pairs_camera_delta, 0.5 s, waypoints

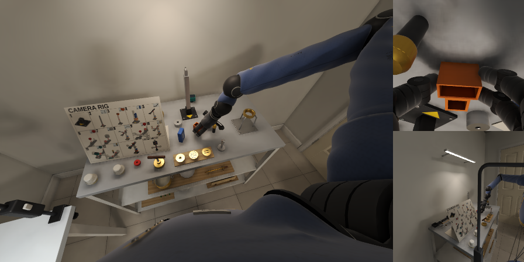R 31 -17 809, -33 34 88, -63 61 -47, 47, tips 0 -35 176, 15 35 178, -15 35 178. Base. Camera 657, 0 -62 -78

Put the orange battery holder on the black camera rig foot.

position x=-5 y=-43 z=-38 rotation rx=-0.1 ry=-3.3 rz=-4.0 grip=-15 thumb thumb_x=+0 thumb_y=+27 thumb_z=-9 index index_x=+0 index_y=-22 index_z=-6 middle middle_x=+0 middle_y=-22 middle_z=-6 | base forward=+0 left=+0 turn_left=+0.0
